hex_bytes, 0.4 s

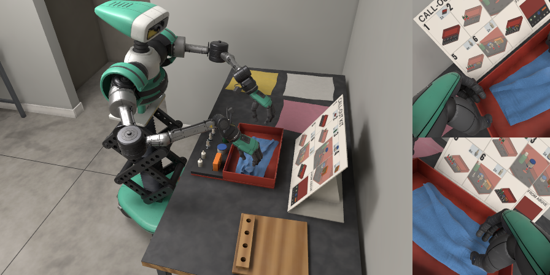R 130 912 986, 4 100 8, 97 -2 -24, 28, tips 15 25 124, 21 68 126, 4 67 125, -12 68 121, -28 69 110. L 200 867 1181, -2 100 -9, -90 2 44, 30, tips 15 -24 125, 21 -69 125, 4 -70 125, -12 -70 121, -28 -72 110. Base. Camera 975, -3 63 78, 100 5 0

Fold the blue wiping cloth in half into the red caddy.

6CB76878E7CA80D722CD78028447F28007C57F28007C98008007E6800800800800800800800800800800B0D800800800800800800800800800800800800800800800800800800
